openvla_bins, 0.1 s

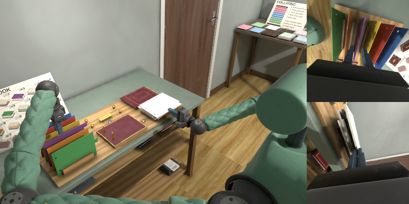R 100 52 1475, -69 -40 60, -1 -83 -56, 4. L -430 127 1133, 1 83 56, -70 -40 60, 24. Base. Camera 1733, -1 -83 -56

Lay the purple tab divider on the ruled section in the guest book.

125 126 125 128 127 128 0 128 128 128 128 128 128 57 128 128 128
